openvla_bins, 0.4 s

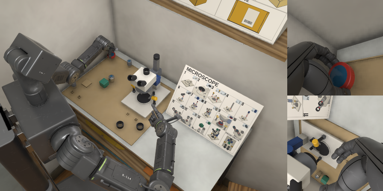R 49 66 1341, -42 -75 51, 14 50 86, 52, tips 13 7 104, 20 71 105, 5 72 105, -8 33 55, -18 33 50. L -207 -265 1786, 0 62 78, -15 77 -62, 46, tips 13 -8 104, 20 -67 105, 5 -66 105, -8 -34 48, -18 -34 44. Base. Camera 1278, 0 -62 -78

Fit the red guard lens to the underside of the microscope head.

128 128 128 128 128 128 164 128 128 128 128 128 128 128 128 128 128 128 128 128 128 128 140 143 92 130 147 137 97 128 128 128 128 128 128 128 128 128 128 128 128 128 128 128 128 128 128
